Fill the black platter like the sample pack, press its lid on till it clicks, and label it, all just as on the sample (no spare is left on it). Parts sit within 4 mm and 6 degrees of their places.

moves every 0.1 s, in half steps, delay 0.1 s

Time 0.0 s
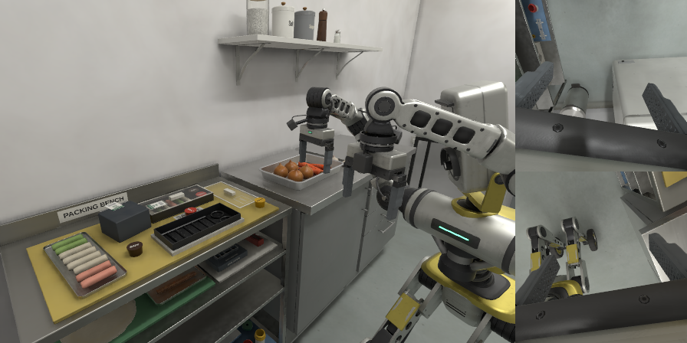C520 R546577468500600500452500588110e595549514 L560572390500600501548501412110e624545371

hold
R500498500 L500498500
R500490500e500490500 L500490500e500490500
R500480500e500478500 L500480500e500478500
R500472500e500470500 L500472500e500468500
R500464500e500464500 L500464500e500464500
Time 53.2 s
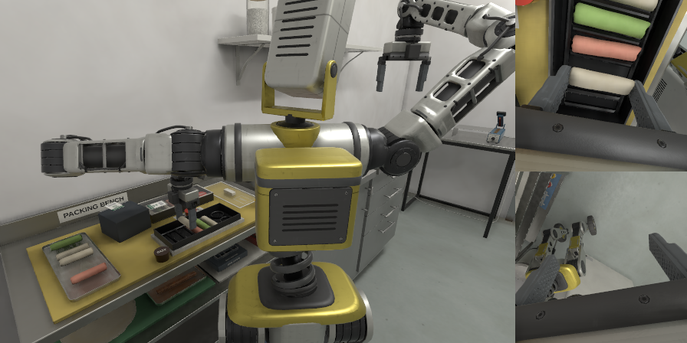C520 R605517467500600500600500505110e625489403 L442621453500600501570500429072e390549405

L500530500
L500530500
L500526500
L500520500
L500510500
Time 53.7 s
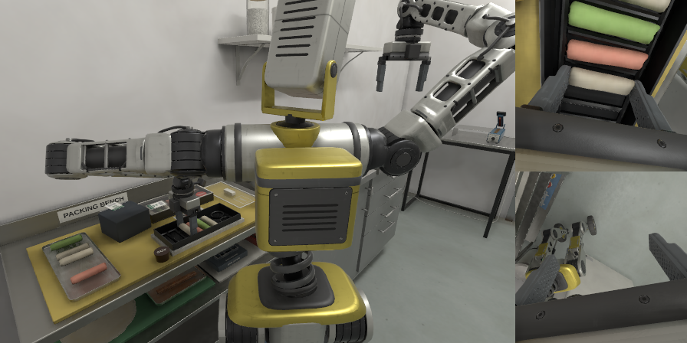C520 R605517467500600500600500505110e625489403 L442628453500600500570500429072e391552408

hold
L500502500
hold
L500502500500500500518
hold
hold
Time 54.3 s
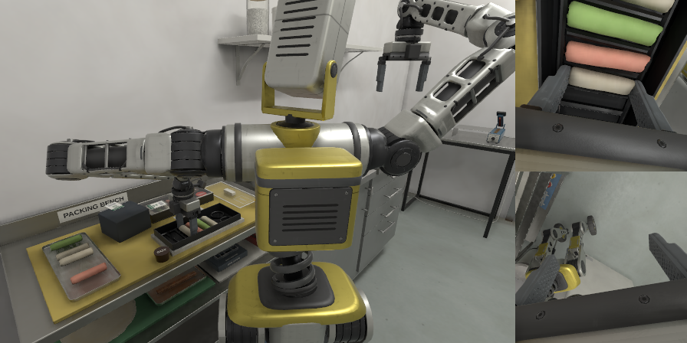C520 R605517467500600500600500505110e625489403 L442629454500600500571500429087e391552408

hold
L503498497
L503478497
L497450500500498500500
L486426498500492500500
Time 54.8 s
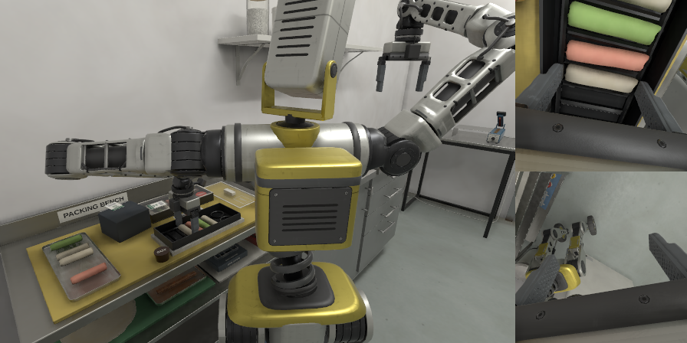C520 R605517467500600500600500505110e625489403 L442626453500600500571500429089e391551408

L468414493500484500500
L436426488500468500500
L407444484500454500500
L391460481500446500500e504480410
L386472482499442501500e511488421
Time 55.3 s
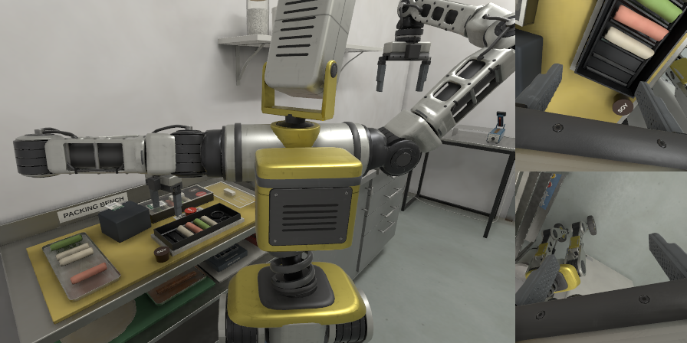C520 R605517467500600500600500505110e625489403 L425607451500600500588500452090e389543391

L384484480499442499500e513490437
L381492480500442500500e512492450
L381498480499442501500e509498465
L384502480499442501500
L384510480499440501500
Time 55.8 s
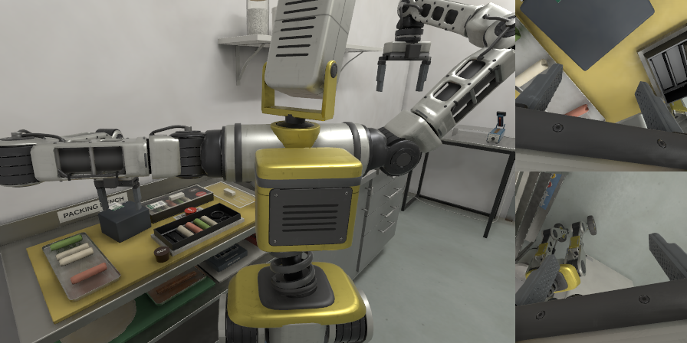C520 R605517467500600500600500505110e625489403 L393603445501600499600499507090e393541375

L384518480500442503500
L386528482501444501500
L390538483500446500500
L401554485499450501500
L417566488500458503500
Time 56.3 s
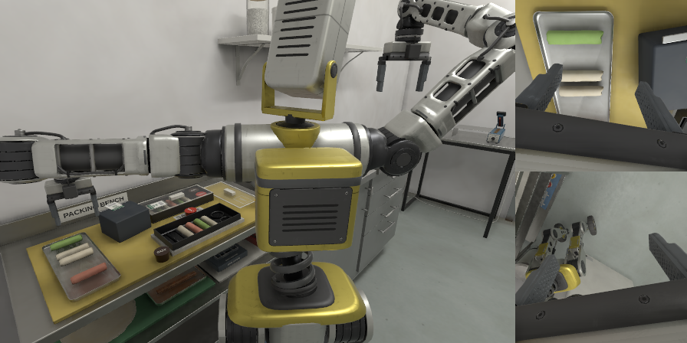C520 R605517467500600500600500505110e625489403 L361611440502600500581499558090e392540376

L446568492500472503500
L473562497499486501500
L490538502
hold
hold
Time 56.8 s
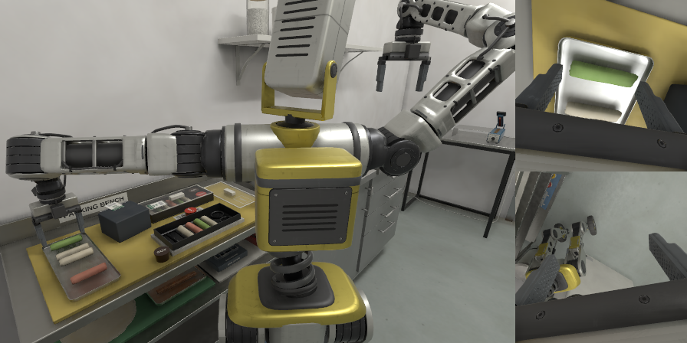C520 R605517467500600500600500505110e625489403 L350625438501600499569500572090e390543385

hold
L501508501501498501506
L503518500
L503520500501498501500
L501518501
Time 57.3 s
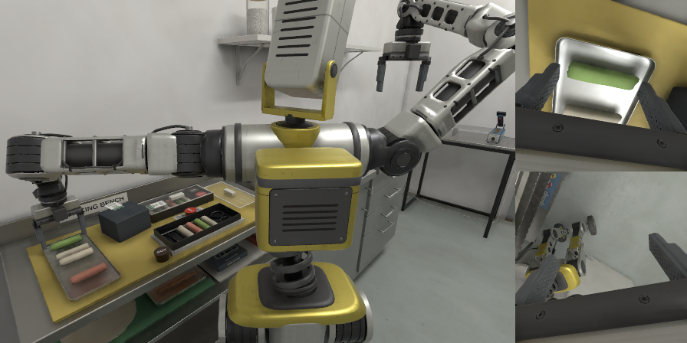C520 R605517467500600500600500505110e625489403 L351627438500600500568500573096e390543385

L500510500
hold
hold
L500500500
L500500500500500500497
hold
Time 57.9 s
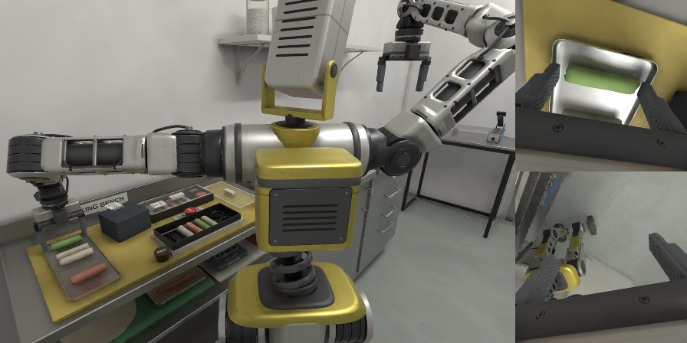C520 R605517467500600500600500505110e625489403 L351629438499600501568500573094e390543386

L500500500500500500497
hold
L500500500500500500497
hold
L500500500500500500497
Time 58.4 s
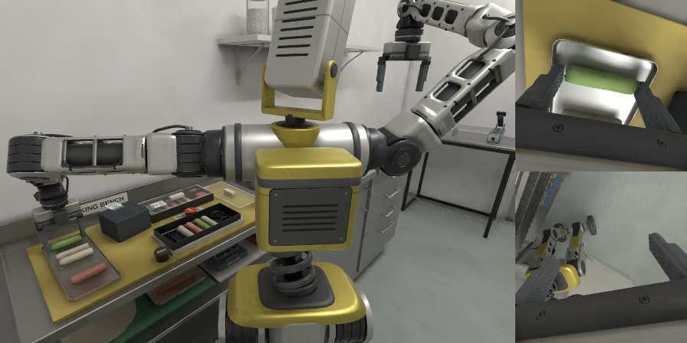C520 R605517467500600500600500505110e625489403 L351629438500600501568500573087e390543386

hold
L500500500500500500497
hold
hold
L500502500500500500497
hold
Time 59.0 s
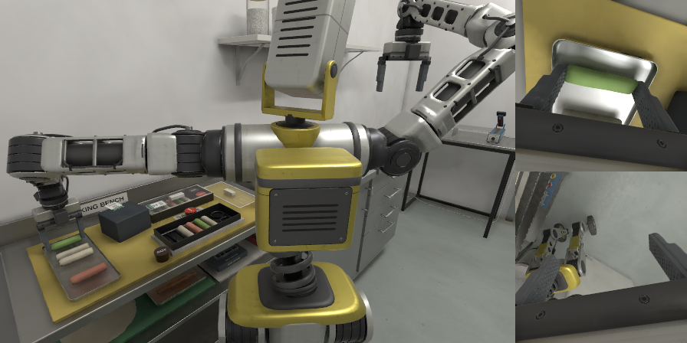C520 R605517467500600500600500505110e625489403 L351629438499600501568500573081e390543386

L500506500
L500510500500500500497
hold
hold
hold
hold
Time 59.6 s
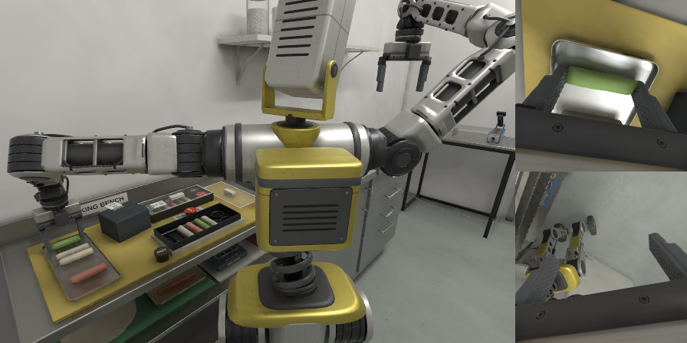C520 R605518467500600500600500505110e625489403 L351630438499600501568500573079e390543386

L500504500500500500497
L500504500
hold
L500500500
L503482500500502500497
L507460501500504500500e501498477
L520438502500510500500e506498463
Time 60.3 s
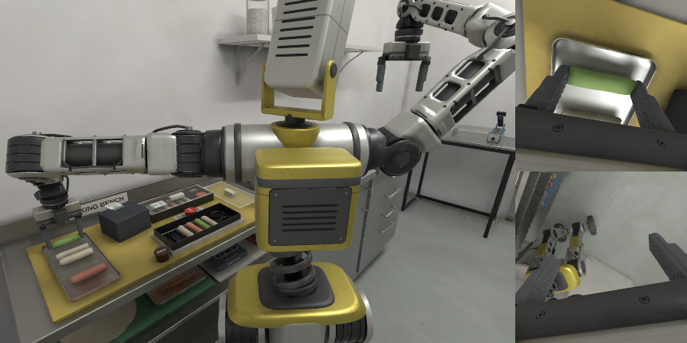C520 R605517467500600500600500505110e625489403 L351627438499600501569500572075e390543386

L537426503500520500500
L560428508499534499497
L581438511499544499500
L597456511500552500500
L605474511500556500500
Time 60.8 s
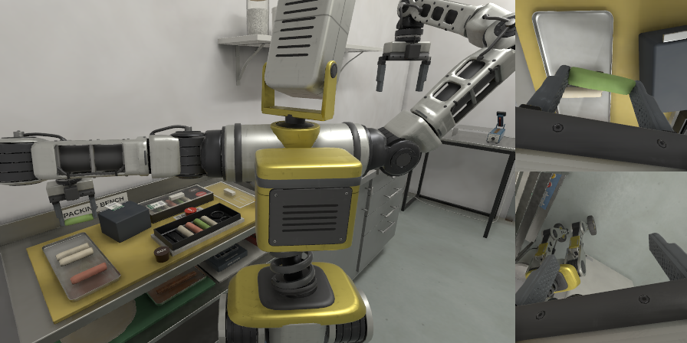C520 R605517467500600500600500505110e625489403 L367609440499600501587500549073e392541375

L608488513499558499500e503502487
L608498513499558499500
L610506515500560497497
L608512513500560497500
L608516513501558499500
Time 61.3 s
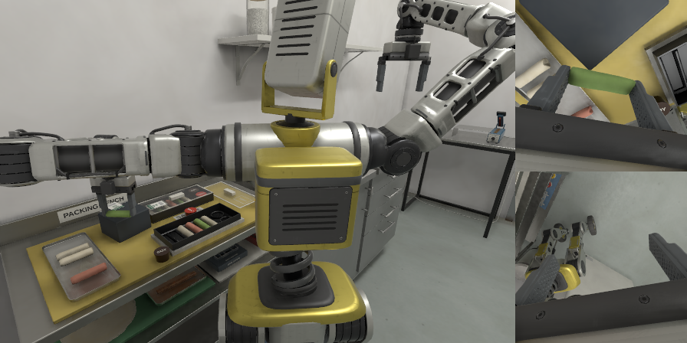C520 R605517467500600500600500505110e625489403 L397607443499600500600501494073e393540372

L607522512500556500500
L605528511499556499500
L601530512500556497500
L589532512501548499500
L576532508500540500500
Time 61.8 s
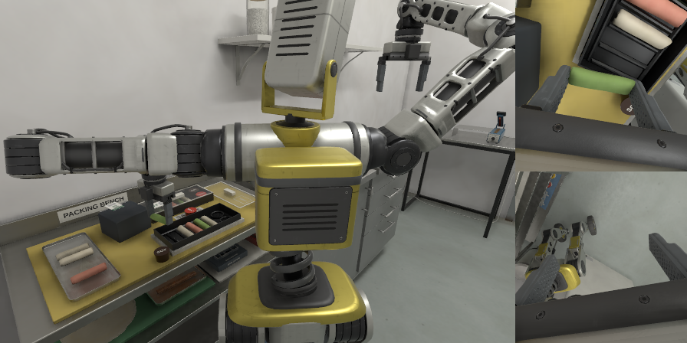C520 R605517467500600500600500505110e625489403 L426614447500600501582500443072e390542385

L553530507500528500500
L531526504500516500500
L513514501
L503504500
L500500500500500497500
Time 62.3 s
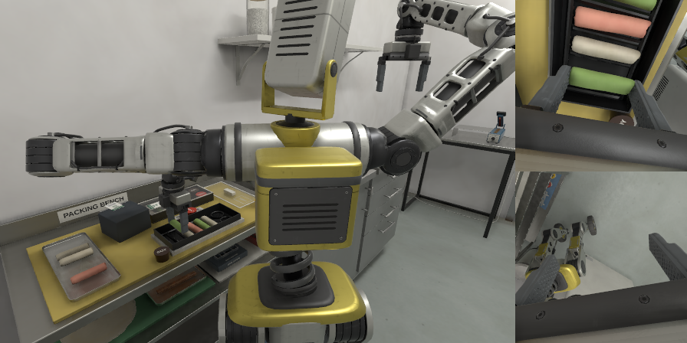C520 R605517467500600500600500505110e625489403 L436621448500600501570501429071e389546397

hold
L500500500500500500500
hold
L500502500
L497512500
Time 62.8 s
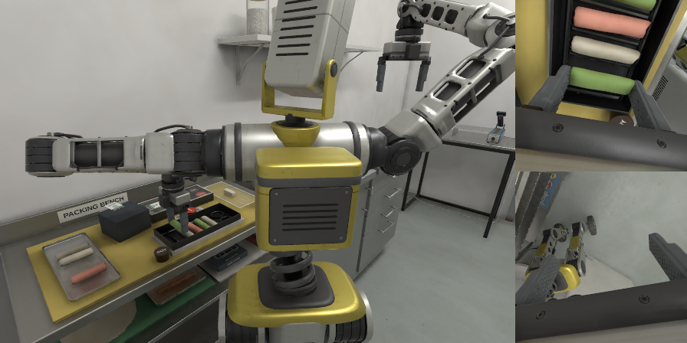C520 R605517467500600500600500505110e625489403 L437621448500600500570500429072e389546397

L497522500500500503500
L499528499
L500530500
L500528500
L500520500
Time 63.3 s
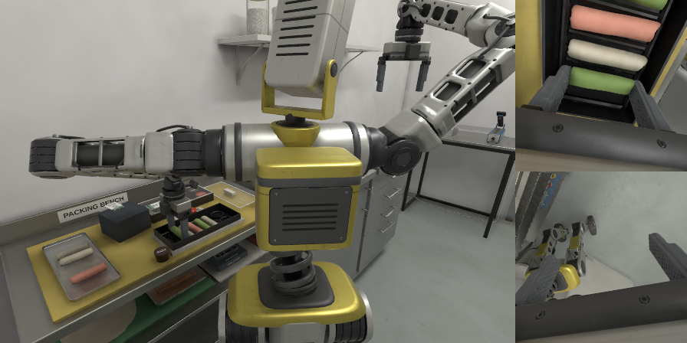C520 R605517467500600500600500505110e625489403 L436628448499600500570501429072e389547399

L500510500
hold
hold
L500504500500500500518
hold
hold
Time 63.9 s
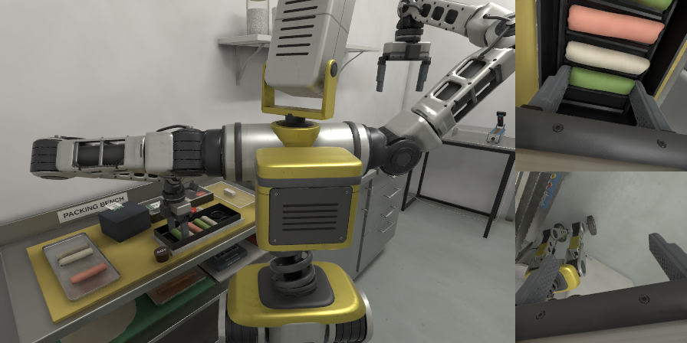C520 R605517467500600500600500505110e625489403 L436629448499600501570501429084e390548400

hold
L503500497
L503482497
L499456499
L490432496500494500500
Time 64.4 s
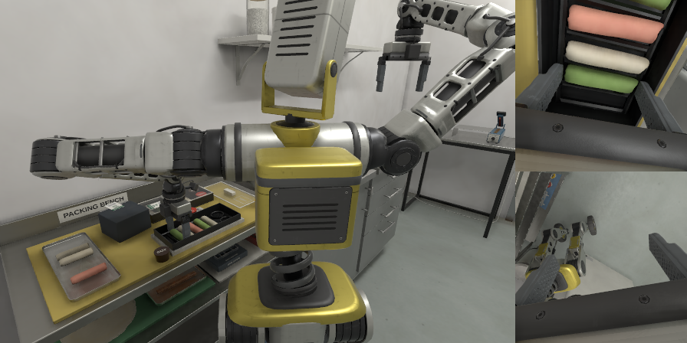C520 R605518467500600500600500505110e625489403 L436628448500600500570500429089e389548399

L475422492500484500500
L446440482500464500500e504478429
L420468472500446500500e512484411
L409492467500438500500
L407504466500438500500
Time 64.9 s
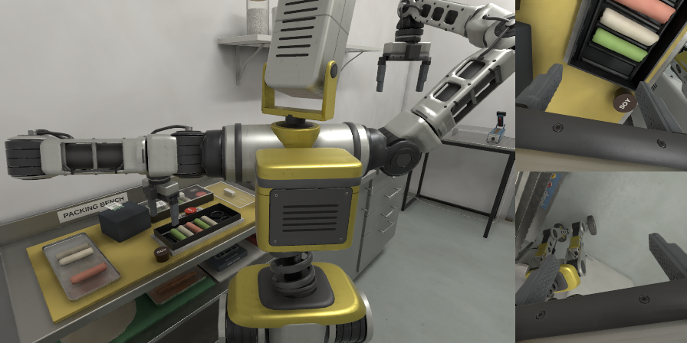C520 R605518467500600500600500505110e625489403 L425612444499600500586501449089e391542383

L409512465500438500500
L409518465500438500500
L410522463499438501500e516496464
L408522462499438501500e515500465
L408524462500438500500
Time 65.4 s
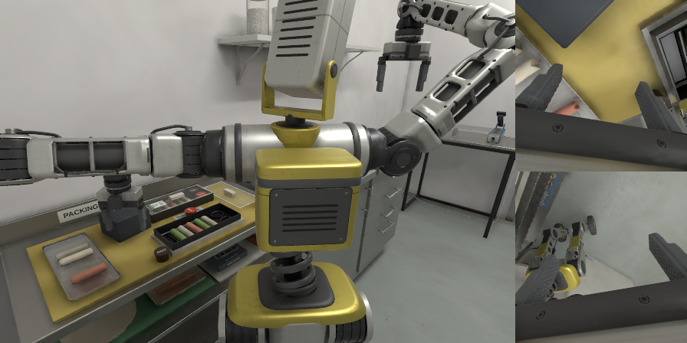C520 R605517467500600500600500505110e625489403 L399615434500600500600500508089e396538366

L413528460500438500500
L417528461500442500500
L423526464499446501500e501506496
L437522471499456501500
L453516480501468501500
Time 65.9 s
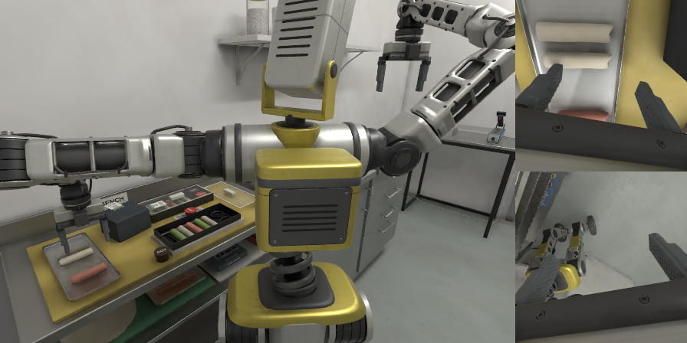C520 R605517467500600500600500505110e625489403 L375623423500600499579500561089e398538362

L475510489500484500500
L493502496499496501500
hold
hold
L501508501500500500506
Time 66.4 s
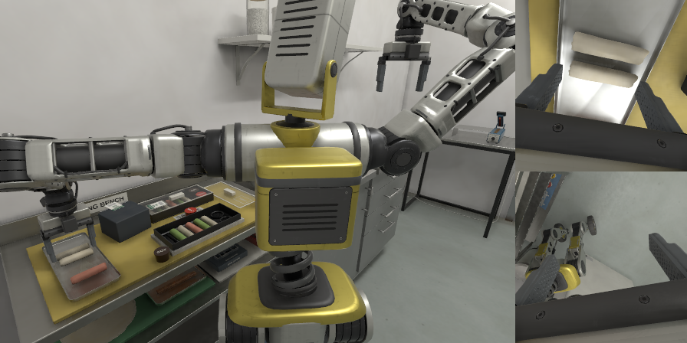C520 R605517467500600500600500505110e625489403 L369625421500600499569501572089e397539363

L503516500
L501518501503500500500
L500516500
L500510500500500500500
L500504500
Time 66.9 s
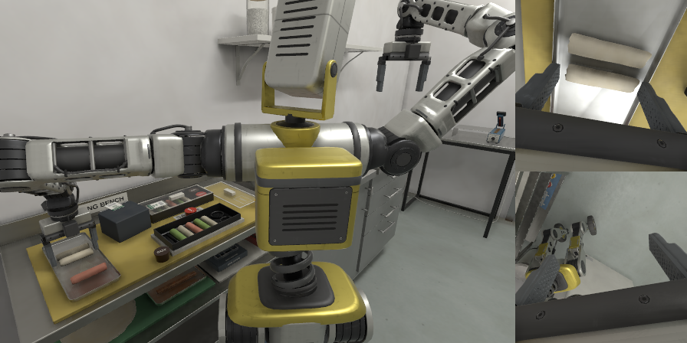C520 R605517467500600500600500505110e625489403 L369629421500600500569500572095e397539364

hold
hold
L500500500500500500497
hold
L500500500500500500497
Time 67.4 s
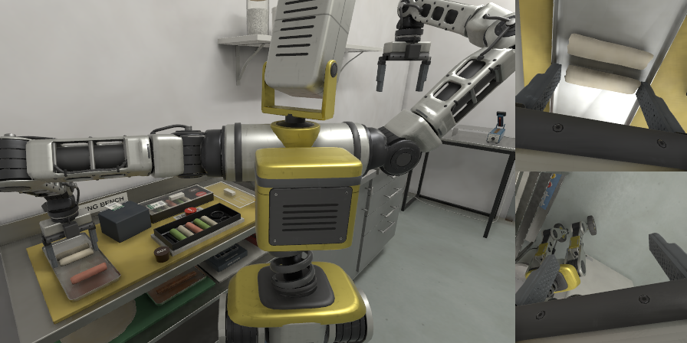C520 R605517467500600500600500505110e625489403 L369629421500600500569500572092e397539364

hold
L500500500500500500497
hold
L500500500500500500497
hold
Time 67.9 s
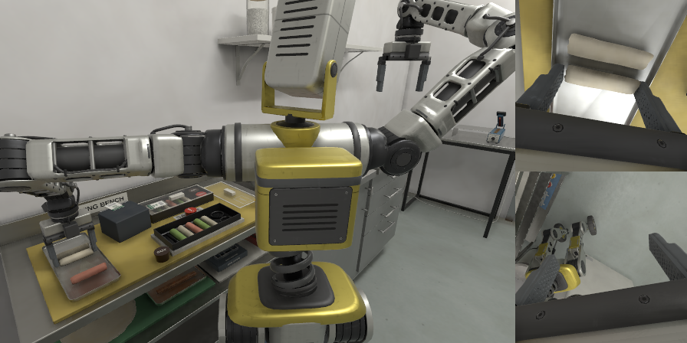C520 R605517467500600500600500505110e625489403 L369629421500600500569500572084e397539364

L500500500500500500497
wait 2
L500500500500500500497
L500502500
L500506500
L500508500500500500497
L500508500
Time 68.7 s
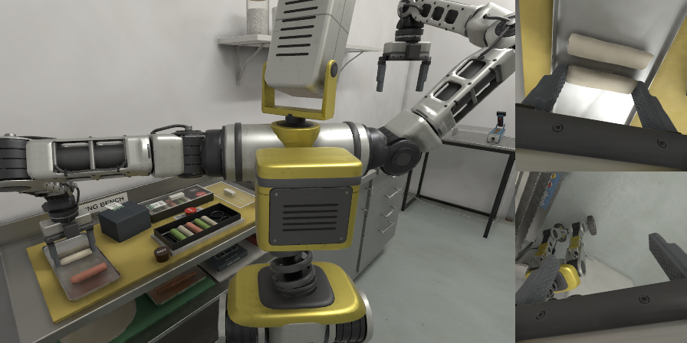C520 R605517467500600500600500505110e625489403 L369629421500600500569500573080e396539364

hold
hold
hold
L500504500500500500497
hold
hold
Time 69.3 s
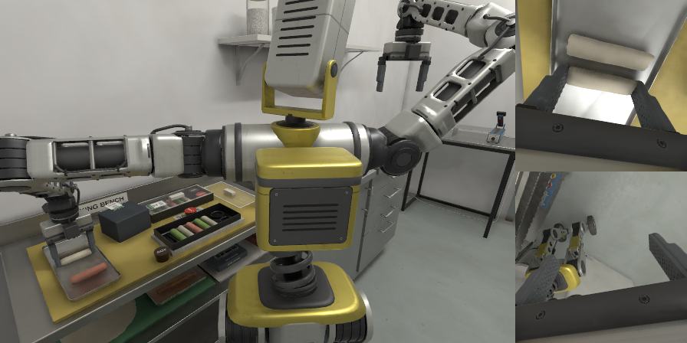C520 R605517467500600500600500505110e625489403 L369630421500600500569500573077e396539365

L500502500
L501488501500502500497
L506472502500504500500
L525462511500518500500e508500485
L545462518500536500500
L564468527500548500500
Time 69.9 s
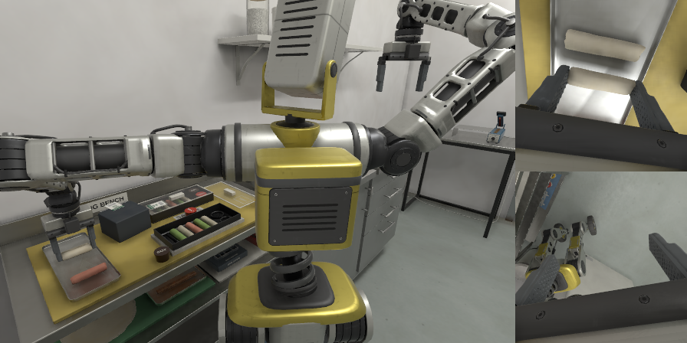C520 R605517467500600500600500505110e625489403 L372625422500600500573500568075e397538362

L575478529500556500497
L580486531500560500500
L580490531500562500500e493504517
L581492532499562499500e489508522
L580494531500560497500e487508523
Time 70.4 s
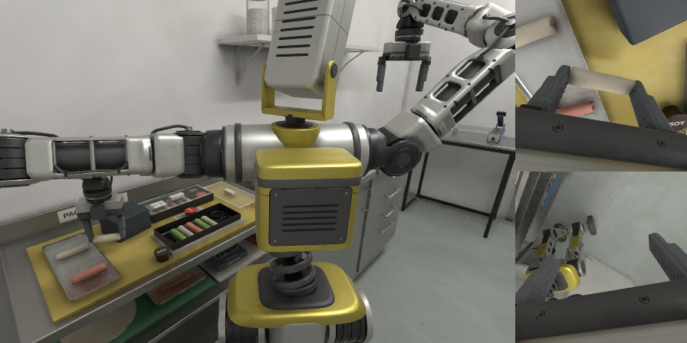C520 R605517467500600500600500505110e625489403 L392619430499600500598501520073e397537363

L581498529501560499500
L582500528500560500500
L581500526500560500497
L579502525500558500500
L572506521500552500500
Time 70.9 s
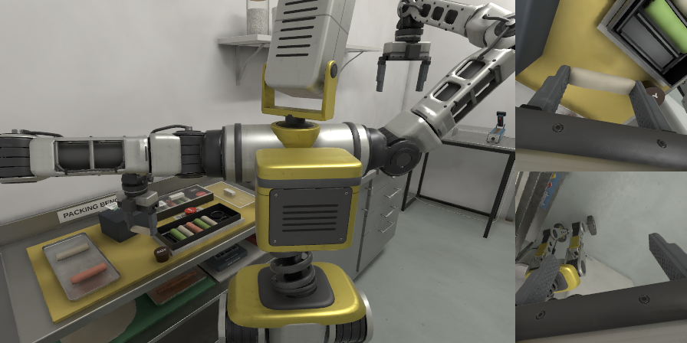C520 R605517467500600500600500505110e625489403 L415618438500600500593500462073e393539373

L563508519500546500500
L548510515500536497500
L532510509500524497500
L514506505
L504502501500502500500
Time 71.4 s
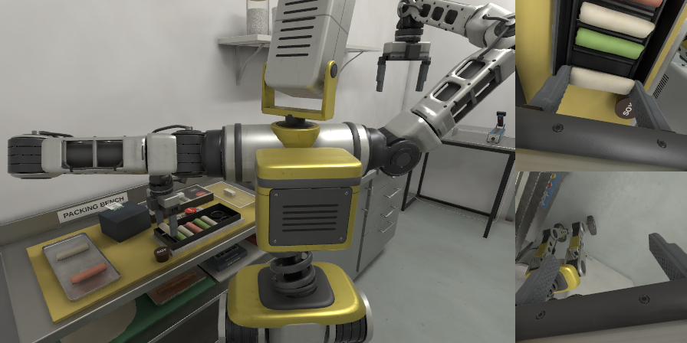C520 R605517467500600500600500505110e625489403 L430620442500600500571500429071e390543387

hold
hold
L499512499
L499524499
L500530500
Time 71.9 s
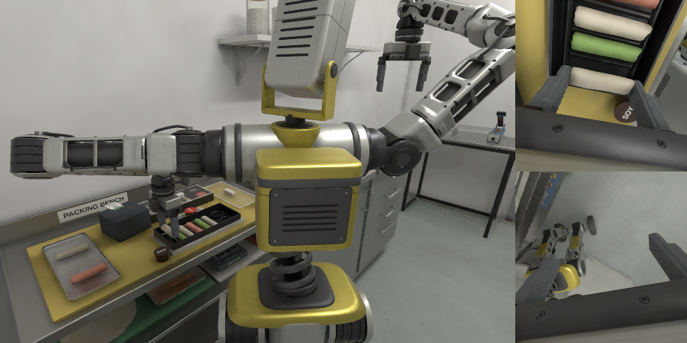C520 R605517467500600500600500505110e625489403 L431622442500600500570500429071e390543388

L500532500
L500528500
L500520500
L500510500
hold
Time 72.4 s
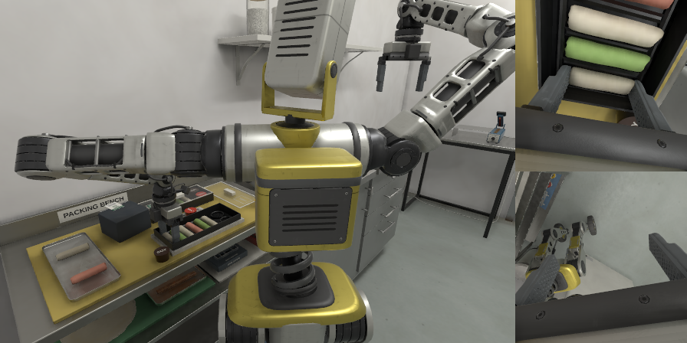C520 R605517467500600500600500505110e625489403 L431629442500600500570500429071e389545391

L500502500501500501500
hold
hold
L500504500500500500518
hold
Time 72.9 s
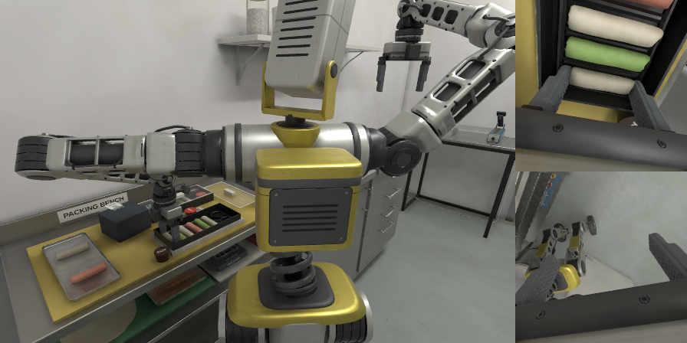C520 R605517467500600500600500505110e625489403 L431629442500600500570500429071e389545391

hold
hold
L504500496
L504486496
L503466500
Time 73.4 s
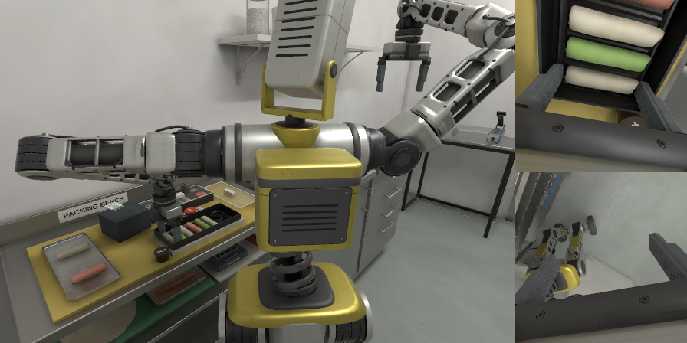C520 R605518467500600500600500505110e625489403 L431629442500600500570500429089e389545391

L508446509
L518440519
L533468532
L542504543
L536522540
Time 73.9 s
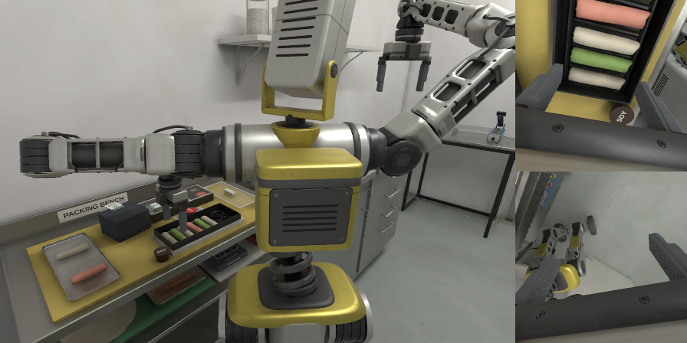C520 R605517467500600500600500505110e625489403 L436618447500600500570500429089e389545394

L527526527
L513516512
L504506504
hold
L500500500
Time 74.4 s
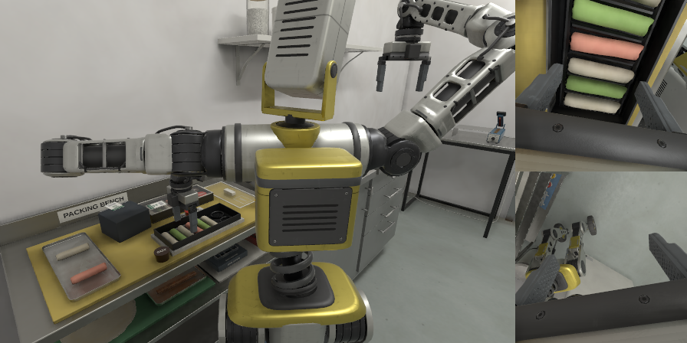C520 R605517467500600500600500505110e625489403 L441623453500600500570500429089e390549405

hold
L499502501
L497506503
L499514501
L499524499
L499528499
L500524500
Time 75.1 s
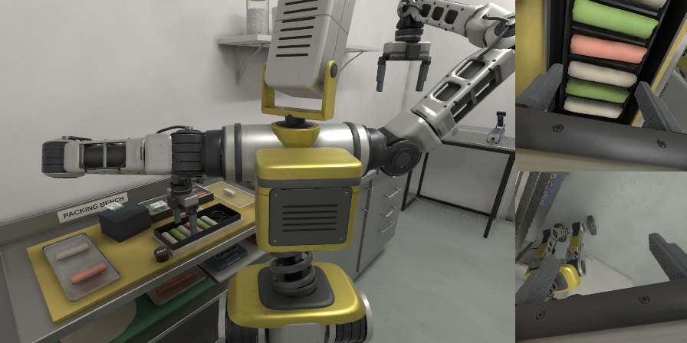C520 R605517467500600500600500505110e625489403 L441626453500600500570500429089e390550406

L500514500e502498510
hold
hold
hold
L500500500500500500497
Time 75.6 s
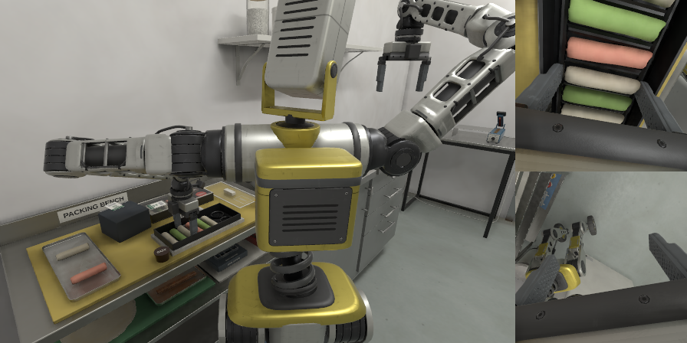C520 R605517467500600500600500505110e625489403 L441629453500600500570500429089e390550407

hold
L500500500500500500497
hold
L500500500500500500497
hold
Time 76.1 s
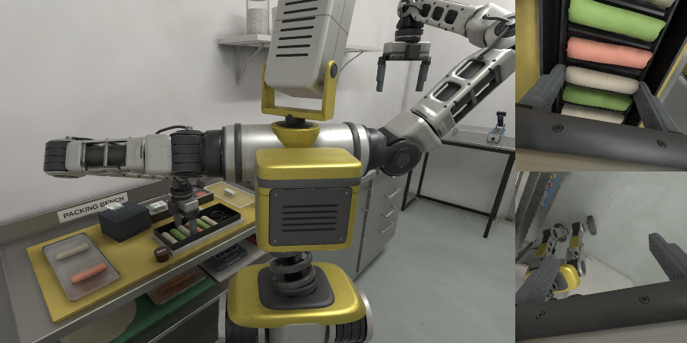C520 R605517467500600500600500505110e625489403 L441629453500600500570500429083e390550407

hold
L500500500500500500497
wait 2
L500498500500500500497
hold
L500496503
L502498504500500500497
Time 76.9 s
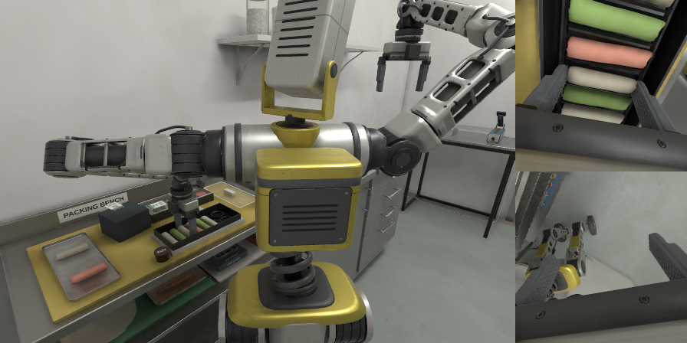C520 R605517467500600500600500505110e625489403 L441629453500600500570500429078e390550407

L502502504
hold
L500502500
L500502500500500500497
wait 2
L500502500500500500515
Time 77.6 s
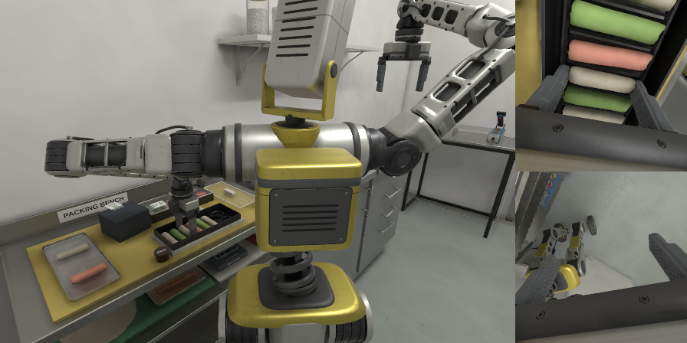C520 R605517467500600500600500505110e625489403 L441629454500600500570500429075e391550408

hold
hold
hold
L499496499
L499476499
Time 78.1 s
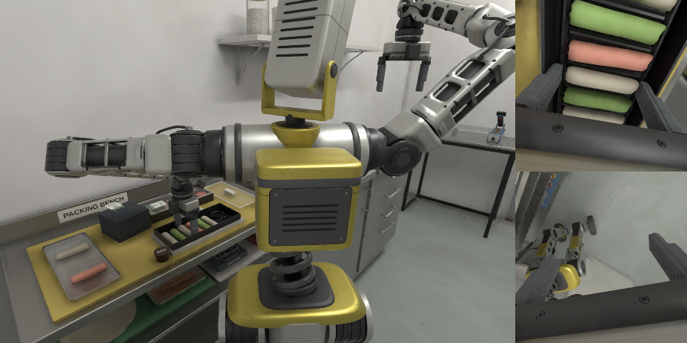C520 R605517467500600500600500505110e625489403 L441629454500600500570500429090e391550408

L500454503500498500500
L498434520500488500500
L495428541500474500500
L493454571500456500500
L492488594500444500500
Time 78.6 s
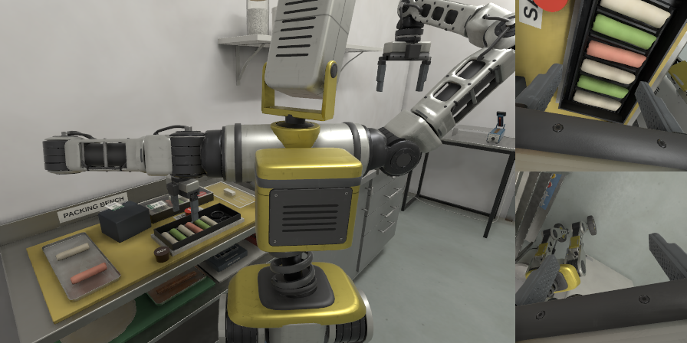C520 R605517467500600500600500505110e625489403 L440614460500600500580500440090e390548408

L490516598500440500500
L491532591500444500500
L493536568501458501500
L496534547501472501500e515508535
L497522524501486501500
